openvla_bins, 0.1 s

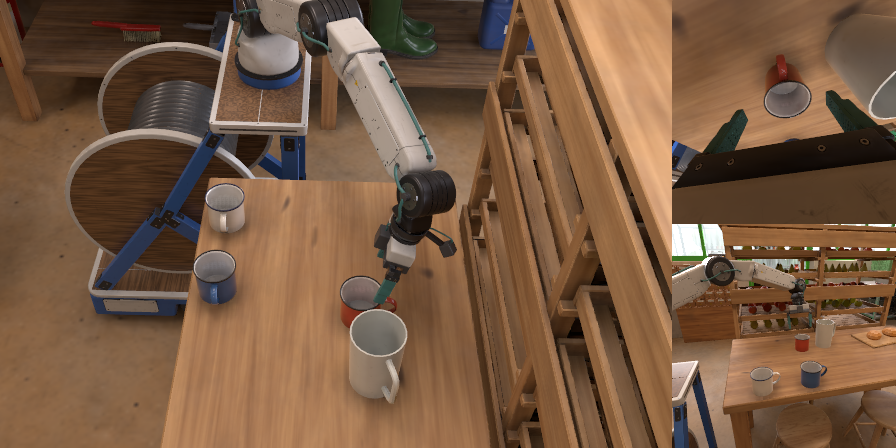R 90 99 1450, -30 68 67, -10 67 -73, 110. Camera 2012, 3 -69 -73

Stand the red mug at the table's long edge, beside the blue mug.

134 131 131 131 120 124 255
